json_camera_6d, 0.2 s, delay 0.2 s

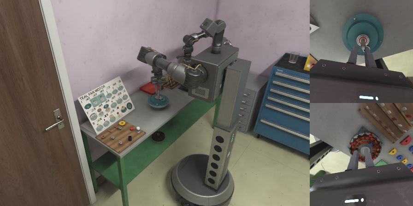R 288 -297 2153, 0 84 55, -18 -54 82, 19. L 26 -109 1942, 0 84 55, 96 -15 23, 21. Base. Camera 1121, 0 -84 -55
{"right": {"position": [0.288, -0.297, 2.153], "rotation": [-0.983, 0.098, -0.153, -0.182, -0.536, 0.824], "gripper": 0.019}, "left": {"position": [0.026, -0.109, 1.942], "rotation": [-0.271, -0.530, 0.804, 0.963, -0.147, 0.227], "gripper": 0.021}, "base": [0.000, 0.000, 0.000]}

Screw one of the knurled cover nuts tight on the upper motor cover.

{"right": {"position": [0.287, -0.297, 2.154], "rotation": [-0.983, 0.099, -0.153, -0.182, -0.536, 0.824], "gripper": 0.019}, "left": {"position": [-0.016, -0.090, 1.895], "rotation": [-0.461, -0.482, 0.745, 0.888, -0.251, 0.386], "gripper": 0.041}, "base": [0.000, 0.000, 0.000]}
